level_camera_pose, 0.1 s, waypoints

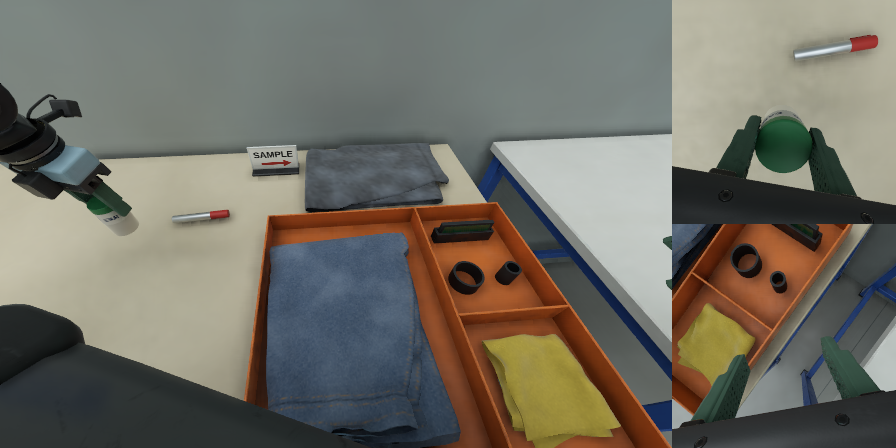R 427 272 180, -33 91 26, 61 0 79, 70. L -398 321 332, 4 98 18, 97 1 -24, 44. Base. Head 16 48. Camera 456, 0 74 67, 100 0 0
R607568295467591526561500579070 L400580333504598518597501476044 B500500500 E500500

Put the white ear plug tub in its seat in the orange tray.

R607568295466591526561500579070 L415575332505598517596501470039 E499500
